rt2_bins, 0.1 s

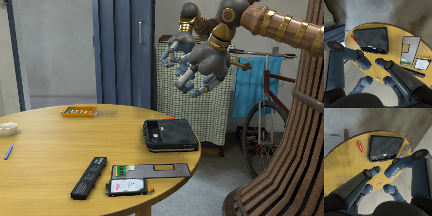R 546 -38 227, 20 45 -87, 51 71 49, 15, tips 0 0 179, 34 0 132, 0 34 132, -34 0 132. L 529 297 227, 24 -43 -87, -57 66 -49, 15, tips 0 0 178, 35 0 132, 0 -34 132, -34 0 132. Camera 684 1202 463, -6 -95 -30, -100 5 2

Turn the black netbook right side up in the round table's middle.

0 128 128 120 128 128 128 237 128 128 128 128 128 128 128 128 128 128 128 128 128 128 121 128 128 128 235 128 128 128 128 128 128 128 128 128 128 128 128
